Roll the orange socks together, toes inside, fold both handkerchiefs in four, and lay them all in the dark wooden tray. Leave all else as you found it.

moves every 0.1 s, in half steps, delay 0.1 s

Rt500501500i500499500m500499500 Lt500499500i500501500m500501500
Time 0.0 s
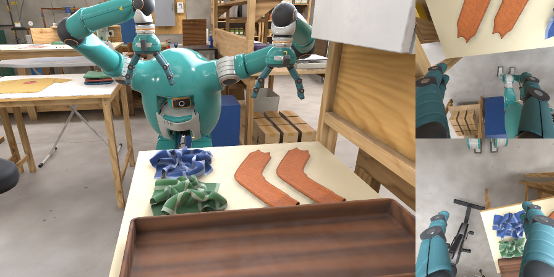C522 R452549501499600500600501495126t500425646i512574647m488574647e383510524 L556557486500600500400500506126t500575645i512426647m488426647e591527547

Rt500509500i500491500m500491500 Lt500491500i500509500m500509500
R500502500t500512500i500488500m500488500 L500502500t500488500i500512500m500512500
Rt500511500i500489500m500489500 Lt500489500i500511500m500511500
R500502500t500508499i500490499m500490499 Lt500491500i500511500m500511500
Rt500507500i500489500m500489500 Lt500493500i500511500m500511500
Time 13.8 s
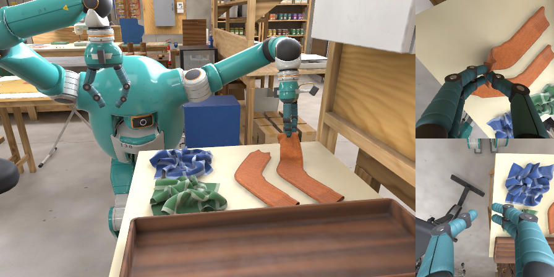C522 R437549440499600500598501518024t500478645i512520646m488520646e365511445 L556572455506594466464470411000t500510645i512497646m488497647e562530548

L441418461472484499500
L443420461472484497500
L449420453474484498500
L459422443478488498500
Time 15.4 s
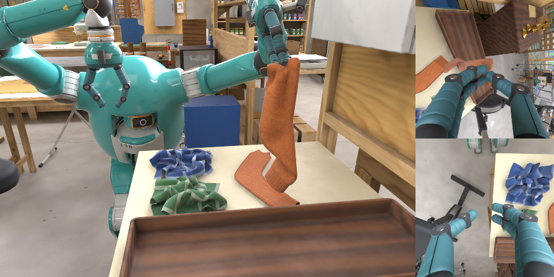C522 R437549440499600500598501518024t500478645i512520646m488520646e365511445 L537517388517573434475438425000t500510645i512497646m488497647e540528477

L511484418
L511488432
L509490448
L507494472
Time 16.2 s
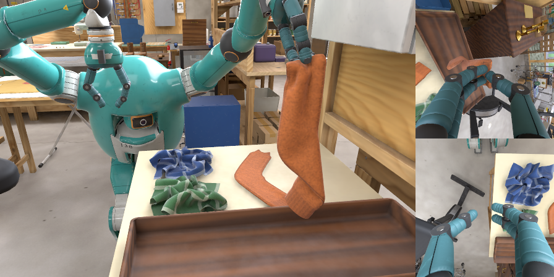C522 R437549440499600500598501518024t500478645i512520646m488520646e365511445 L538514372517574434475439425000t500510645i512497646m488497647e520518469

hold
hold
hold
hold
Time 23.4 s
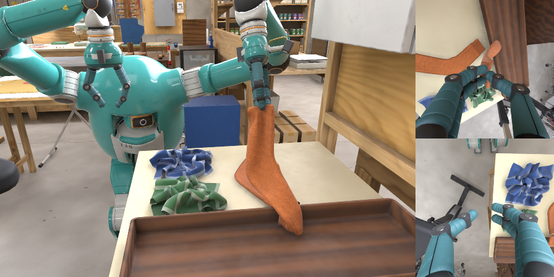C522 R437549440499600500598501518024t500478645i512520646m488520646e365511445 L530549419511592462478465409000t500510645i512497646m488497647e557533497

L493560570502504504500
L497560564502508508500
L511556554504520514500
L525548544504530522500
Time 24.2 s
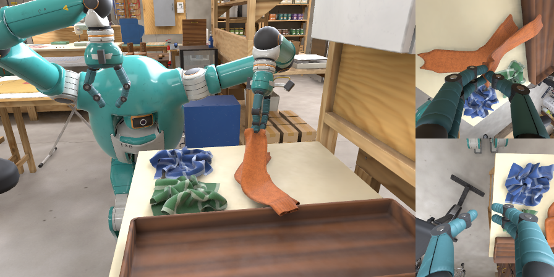C522 R437549440499600500598501518024t500478645i512520646m488520646e365511445 L534570442485592464463461416000t500510645i512497646m488497647e566535534

L513552560
L517554552
L519552542
L517550536
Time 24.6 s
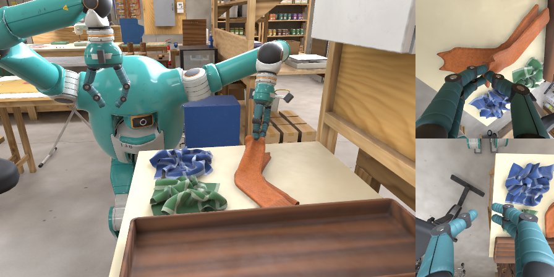C522 R437549440499600500598501518024t500478645i512520646m488520646e365511445 L538583456484592464463461416000t500510645i512497646m488497647e563532550

L515546530
L512542524e493502528
L508532516
L506520510
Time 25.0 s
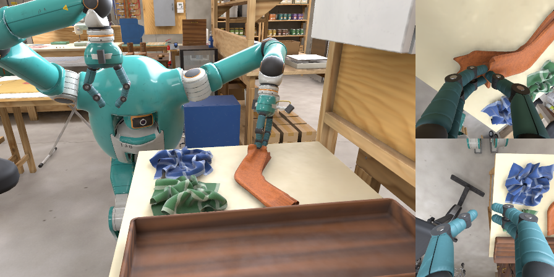C522 R437549440499600500598501518024t500478645i512520646m488520646e365511445 L540591461484592464463461416000t500510645i512497646m488497647e561532556

L504510506
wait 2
Lt500490496m500508496
Lt500495497i500501498m500502497
Lt500505499i500490500m500491499
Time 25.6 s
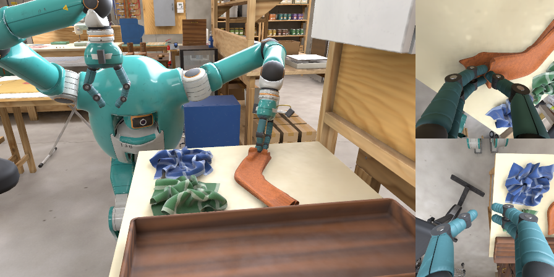C522 R437549440499600500598501518024t500478645i512520646m488520646e365511445 L541593462484592465463461416000t500509645i512497646m488496647e561532556

Lt500512500i500483500m500483500
Lt500514501i500483501m500483501
Lt500510501
Lt500504500i500495500m500495500
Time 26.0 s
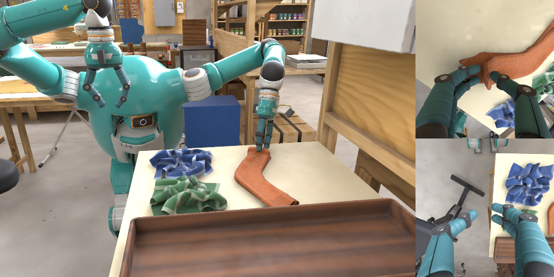C522 R437549440499600500598501518024t500478645i512520646m488520646e365511445 L541593462484592465463461416024t500521645i512480646m488481647e561532556

hold
hold
L502496504
L504490508
L504482514506500498500
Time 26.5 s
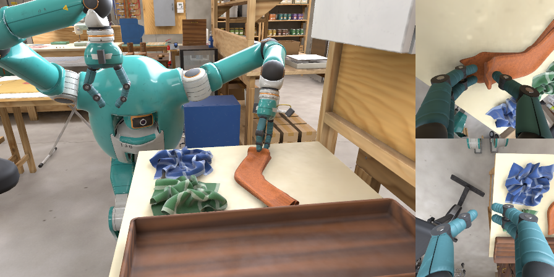C522 R437549440499600500598501518024t500478645i512520646m488520646e365511445 L541592463484592465463461416026t500522645i512479646m488479647e560532557

L506476514512500494500
L502474508524500488500
L498474504534500485500
L496478498532500487500
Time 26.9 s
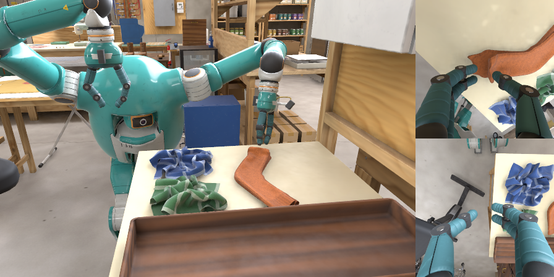C522 R437549440499600500598501518024t500478645i512520646m488520646e365511445 L542587465492598480460479411026t500522645i512479646m488479647e562532550

L498486498522500490500
L498494500512500494500
L498498500504500498500
hold
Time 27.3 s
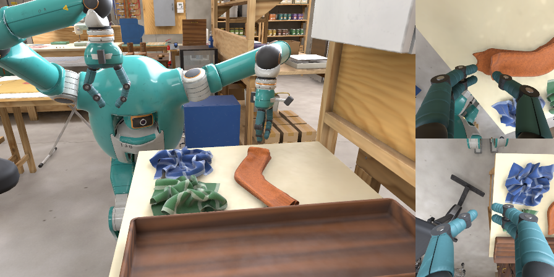C522 R437549440499600500598501518024t500478645i512520646m488520646e365511445 L541585465496600491460490409026t500522645i512479646m488479647e565533542

hold
L500510500502500500500
L500524498504500498500
L500538496504500498500
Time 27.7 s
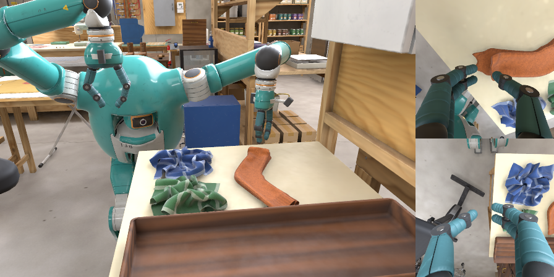C522 R437549440499600500598501518024t500478645i512520646m488520646e365511445 L541587465497600492460492409026t500522645i512479646m488479647e565533541

L500544496506500498500
L498540498
L500532498
L500522500
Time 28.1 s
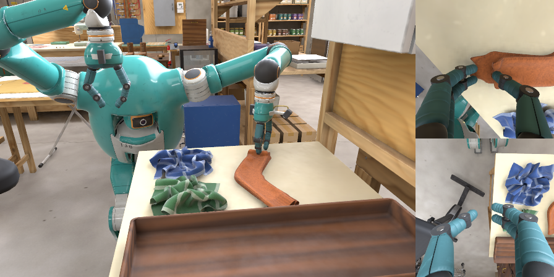C522 R437549440499600500598501518024t500478645i512520646m488520646e365511445 L541596464497600495460495409026t500522645i512479646m488479647e565534539

L500514500
L500508500
Lt500500501
Li500500501m500499501
hold
Lt500497501i500503501m500503501
Lt500495500i500505500m500504500
Lt500495500i500505500m500505500
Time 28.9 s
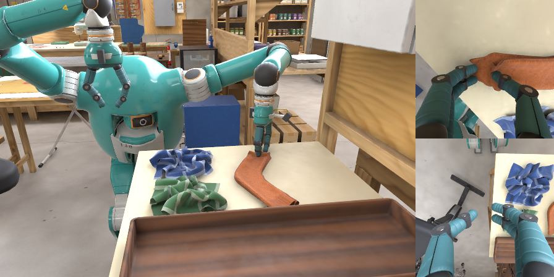C522 R437549440499600500598501518024t500478645i512520646m488520646e365511445 L541597464498600495460494409024t500521646i512480647m488480647e565534539

Lt500494500i500505500m500505500
Lt500494500i500505500m500504500
Lt500500499i500505500m500504500
Lt500501500i500505500m500504500
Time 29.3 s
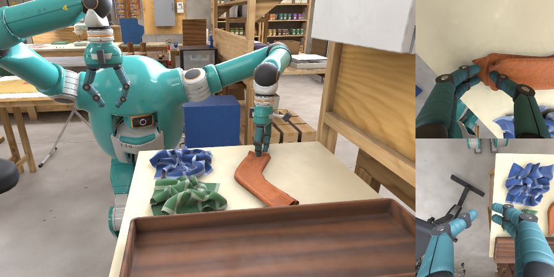C522 R437549440499600500598501518024t500478645i512520646m488520646e365511445 L541597464497600494460493409013t500516646i512486647m488486646e565534539

Lt500502500i500505500m500504500
Li500505500m500504500
Li500505500m500504500
Li500505500m500504500
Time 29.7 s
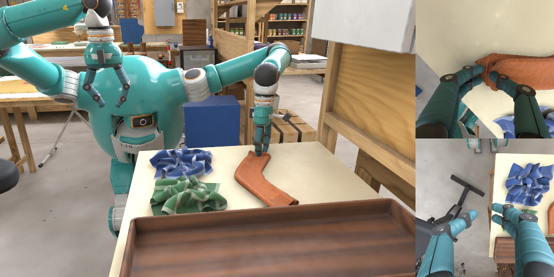C522 R437549440499600500598501518024t500478645i512520646m488520646e365511445 L541597464497600494460494409009t500517645i512492647m488490646e565534539

Li500505500m500504500
Li500505500m500504500
Li500505500m500504501
Lm500504500
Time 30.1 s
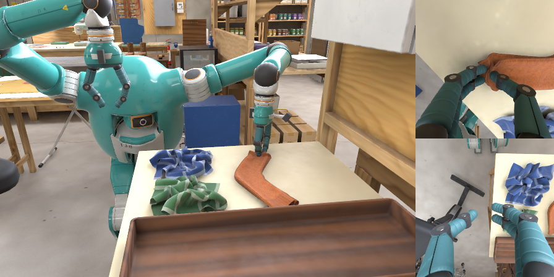C522 R437549440499600500598501518024t500478645i512520646m488520646e365511445 L541597464497600494460494409004t500517645i512497647m488495646e565534539

Lm500505500
L500506502504500498500t500498500i500502499m500501499
L498496498506500496500t500494498i500505497m500504498
L496484492510500496500t500496500i500501499m500502500
